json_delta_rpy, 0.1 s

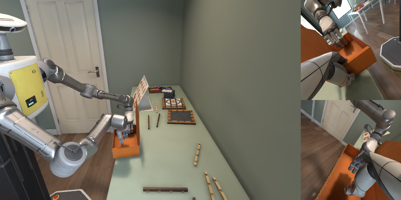R 526 99 855, 0 0 -100, 3 100 0, 46, tips 14 20 134, 25 83 135, 6 82 136, -11 84 131. L 556 282 811, 0 0 -100, -5 100 0, 3, tips 20 -54 129, 24 -74 135, 6 -74 134, -12 -74 131. Base. Camera 651 -825 1524, 7 92 -39, 100 -9 -2

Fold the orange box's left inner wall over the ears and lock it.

{"right": {"position": {"x": -7.9, "y": 7.6, "z": 13.5}, "rotation": {"roll": 1.2, "pitch": -0.2, "yaw": -1.1}, "grip": 0.46}, "left": {"position": {"x": -0.2, "y": 0.3, "z": -0.6}, "grip": 0.00}}
